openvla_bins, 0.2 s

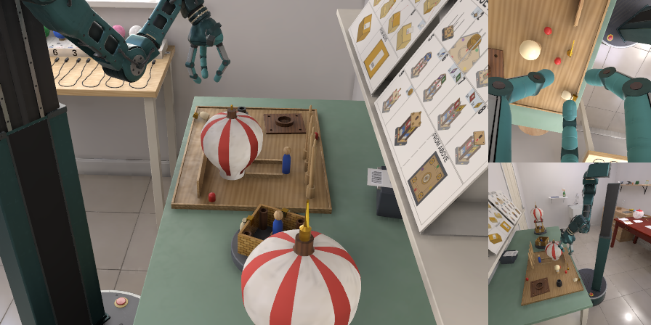R -105 -244 1528, 0 90 43, -96 -12 27, 42, tips 0 -29 152, 25 15 153, -25 15 152. Base. Camera 838, 1 -84 -54

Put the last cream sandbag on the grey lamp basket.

129 109 162 150 96 146 72 128 128 128 128 128 128 128 128 128 128 128 128
